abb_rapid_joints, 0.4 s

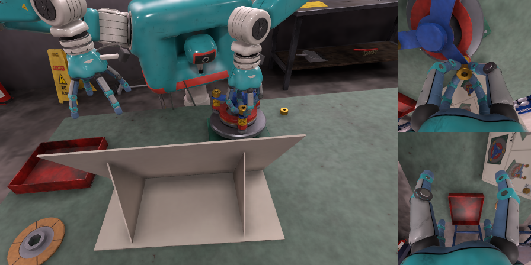R joints 106 97 -85 130 115 -89 116, 326 -339 224, -1 0 -100, 47 -88 -1, 126, tips 0 -73 123, 72 0 123, 0 72 123, -72 0 123. L joints 115 30 -97 94 -65 70 160, 415 11 146, 0 0 -100, 16 99 0, 23, tips 0 17 123, 18 0 123, 0 -19 123, -18 0 123. Torso joints 402. Base. Camera 854 -246 490, -74 21 -64, 34 94 -9
T_ROB_R: MoveAbsJ [106.0,96.6,-85.4,129.6,114.8,-88.8,115.5], vmax, fine, tool0;
T_ROB_R: g_MoveTo 126.1;
T_ROB_R: Set_thumb [0.0,-72.6,123.2];
T_ROB_R: Set_index [72.4,0.0,123.3];
T_ROB_R: Set_middle [0.0,72.4,123.3];
T_ROB_R: Set_ring [-72.4,0.0,123.3];
T_ROB_L: MoveAbsJ [114.6,30.0,-97.2,93.7,-64.8,69.8,159.6], vmax, fine, tool0;
T_ROB_L: g_MoveTo 22.6;
T_ROB_L: Set_thumb [0.0,17.3,123.5];
T_ROB_L: Set_index [17.8,0.0,122.7];
T_ROB_L: Set_middle [0.0,-18.7,123.1];
T_ROB_L: Set_ring [-18.3,0.0,123.0];
Set_torso [402.2];
Set_base [0.0,0.0,0.0];

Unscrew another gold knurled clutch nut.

T_ROB_L: MoveAbsJ [113.2,30.1,-95.5,93.6,-66.1,71.3,147.4], vmax, fine, tool0;
T_ROB_L: g_MoveTo 26.9;
T_ROB_L: Set_thumb [0.0,20.3,123.6];
T_ROB_L: Set_index [19.8,0.0,122.9];
T_ROB_L: Set_middle [0.0,-21.5,123.3];
T_ROB_L: Set_ring [-21.1,0.0,123.2];
